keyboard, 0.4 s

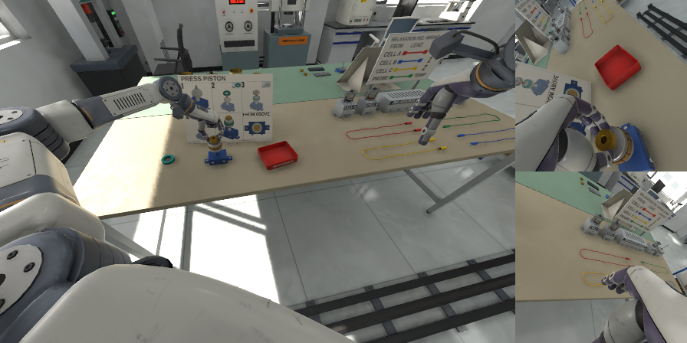R 384 235 353, 0 100 0, 37 0 93, 96, tips 15 -12 123, 21 106 124, 4 106 125, -13 107 122, -28 104 102. L -178 428 555, -1 100 -1, -93 -1 -36, 23, tips 14 -28 124, 24 -67 125, 6 -66 124, -10 -40 59, -21 -40 53. Head 22 49. Camera 1373, 0 75 66, 100 0 0

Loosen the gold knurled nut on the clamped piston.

L> s1 q33 x13 thumb -1 13 3 index 1 -6 1 middle 0 -4 2 ring 0 -2 -1 little 0 0 -1
